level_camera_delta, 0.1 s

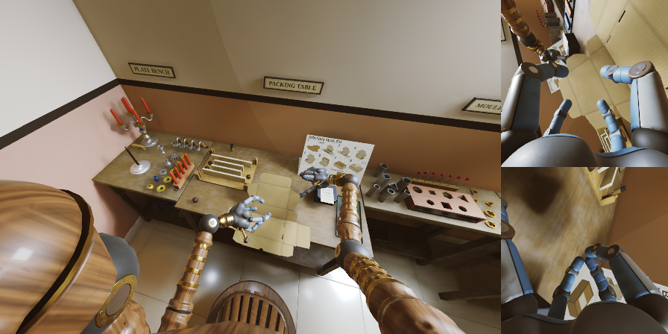R 344 862 676, -62 55 56, 44 -35 83, 146, tips 0 -151 152, 15 0 179, 0 15 179, -15 0 179. L 52 808 399, 80 43 41, -2 71 -71, 88, tips 0 54 178, 54 0 179, 0 -53 179, -54 0 178. Base. Camera 1754, 0 75 66, 100 0 0

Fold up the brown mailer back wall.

R500500500500500500499t500501500i500500501m500500500r500500500 L483518501493498507501t500500500i500500500m500500500r500500500 B500500500
